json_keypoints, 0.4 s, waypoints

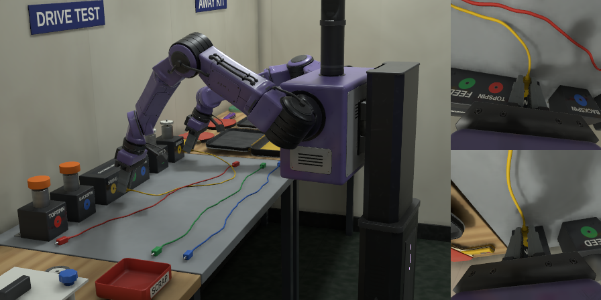R 689 -301 48, 41 5 -91, -13 99 0, 14. L 631 159 49, 33 4 -94, -12 99 0, 14. Base. Camera -477 1552 622, 46 -85 -26, -88 -47 -3
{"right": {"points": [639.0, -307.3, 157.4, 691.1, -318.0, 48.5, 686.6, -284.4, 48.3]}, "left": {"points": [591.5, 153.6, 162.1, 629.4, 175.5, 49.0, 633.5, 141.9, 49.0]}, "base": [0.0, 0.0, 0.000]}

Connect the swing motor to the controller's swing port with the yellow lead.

{"right": {"points": [668.1, -303.8, 157.3, 719.6, -307.7, 48.5, 716.9, -287.8, 48.4]}, "left": {"points": [621.4, 157.2, 162.6, 660.0, 172.5, 49.6, 662.5, 152.7, 49.5]}}
